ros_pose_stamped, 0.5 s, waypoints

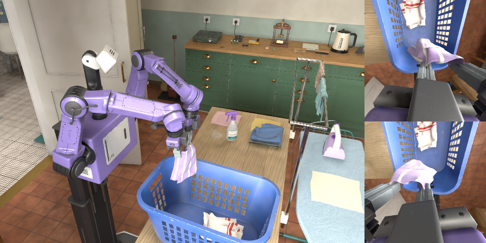R 449 -39 1268, 0 20 -98, 14 -97 -20, 2. L 452 47 1266, -1 -21 -98, -21 -96 20, 3. Base. Camera 845 -935 2032, -33 78 -53, 92 39 -1
right_pose: {position: {x: 0.4487, y: -0.0393, z: 1.2682}, orientation: {x: -0.993, y: -0.069, z: -0.009, w: 0.100}}
right_gripper: {position: 0.0021}
left_pose: {position: {x: 0.4520, y: 0.0473, z: 1.2661}, orientation: {x: 0.989, y: -0.107, z: 0.004, w: 0.104}}
left_gripper: {position: 0.0027}
base: {forward: 0.0000, left: 0.0000, turn_left: 0.000}

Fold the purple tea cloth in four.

right_pose: {position: {x: 0.4491, y: -0.0405, z: 1.2732}, orientation: {x: -0.993, y: -0.070, z: -0.010, w: 0.099}}
right_gripper: {position: 0.0013}
left_pose: {position: {x: 0.4517, y: 0.0471, z: 1.2730}, orientation: {x: 0.990, y: -0.103, z: 0.008, w: 0.100}}
left_gripper: {position: 0.0022}
base: {forward: 0.0002, left: 0.0000, turn_left: 0.000}
